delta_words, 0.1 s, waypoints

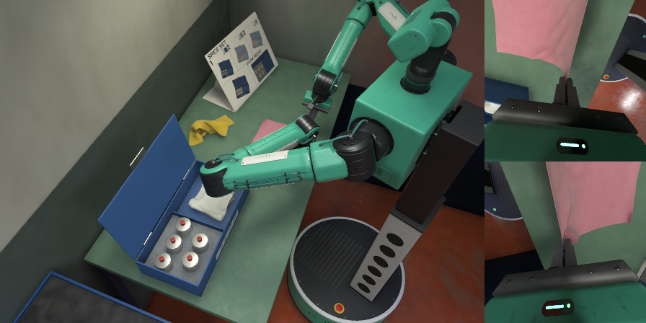R 288 1174 1168, -12 99 5, -92 -13 37, 2. L 187 1174 924, -13 99 5, 92 14 -36, 2. Base. Camera 2135, -1 78 62, 100 1 0

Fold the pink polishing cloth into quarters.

R right 6 down 8 tipaway 0 close 2 L right 8 down 8 near 2 close 2 B500500500
